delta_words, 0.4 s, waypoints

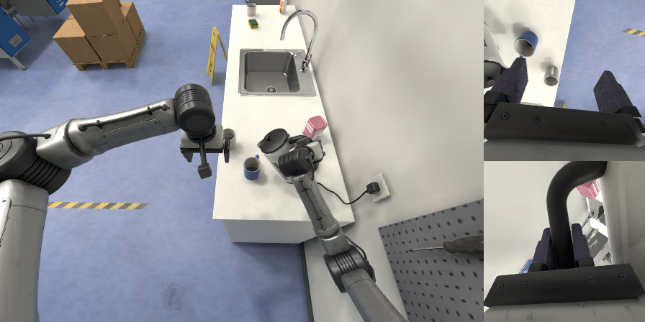R 260 547 372, 61 46 65, -70 69 17, 23. L -94 441 271, 0 100 0, -100 0 2, 94. Camera 823, 0 87 49, 100 0 0

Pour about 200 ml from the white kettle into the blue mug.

R left 15 up 4 away 10 tipnear 2 ccw 11 tipright 11 close 23 L away 1
